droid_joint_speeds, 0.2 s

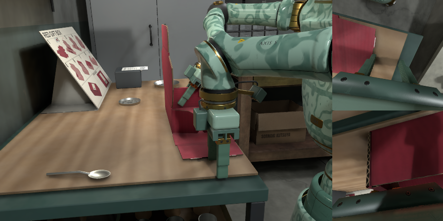R joints 108 39 -114 122 69 -83 120, 529 -150 894, 60 1 -80, -2 100 -1, 9. L joints 96 49 -93 102 117 -102 87, 504 243 881, 0 0 -100, -2 100 0, 60. Torso joints 262. Base. Camera 628 738 1163, -5 -95 -32, -100 7 -4

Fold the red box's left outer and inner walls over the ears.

[0.01, -0.01, 0.00, 0.01, 0.01, -0.02, 0.02, 0.93, -0.14, 0.36, 0.30, 0.24, -0.10, 0.44, -0.33, 0.43, 0.001, 0.000, 0.000, -0.01]
